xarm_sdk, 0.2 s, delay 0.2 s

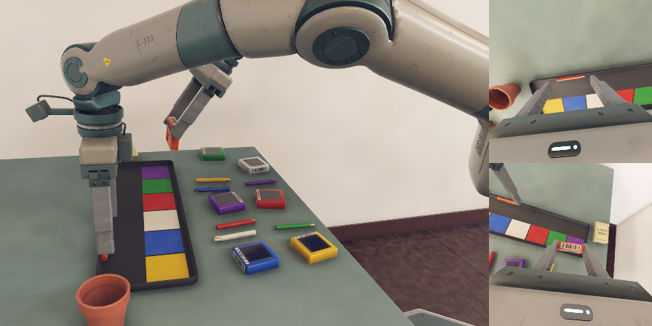R 764 246 126, 44 36 -82, 71 -70 8, 59. L 701 541 44, 0 0 -100, 61 -79 0, 100. Camera 286 978 412, 35 -85 -39, -91 -40 6
right.set_servo_cartesian([764.0, 246.1, 125.9, 174.8, -34.4, 48.1])
right.set_gripper_position(393)
left.set_servo_cartesian([701.2, 540.5, 44.2, -180.0, -0.2, 37.8])
left.set_gripper_position(663)

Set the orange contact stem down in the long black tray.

right.set_servo_cartesian([763.7, 246.2, 126.2, 174.7, -34.3, 48.1])
right.set_gripper_position(327)
left.set_servo_cartesian([700.8, 540.0, 36.1, -180.1, -0.2, 38.2])
